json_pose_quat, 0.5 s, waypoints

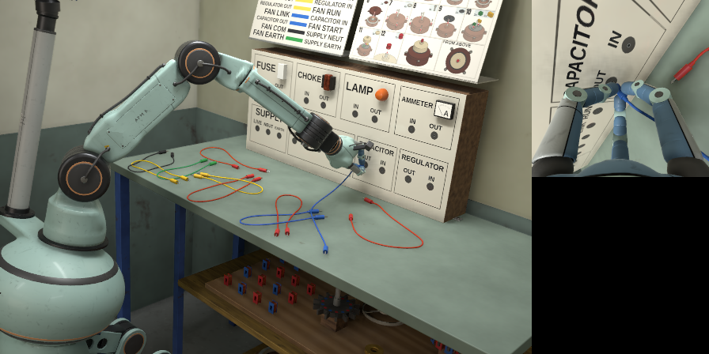R 679 -278 92, 85 -1 -53, -53 9 -84, 7, tips 0 -12 145, 10 4 146, -11 6 146. Base. Camera -693 -1259 630, 67 66 -34, 72 -69 7
{"arm": {"position": [0.679, -0.278, 0.092], "rotation": [0.354, -0.589, 0.647, -0.329], "gripper": 0.007, "thumb": [0.000, -0.012, 0.145], "index": [0.010, 0.004, 0.146], "middle": [-0.011, 0.006, 0.146]}, "base": [0.000, 0.000, 0.000]}

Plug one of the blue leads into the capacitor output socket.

{"arm": {"position": [0.689, -0.276, 0.091], "gripper": 0.003, "thumb": [-0.001, -0.012, 0.145], "index": [-0.008, 0.003, 0.136], "middle": [0.009, 0.002, 0.134]}}
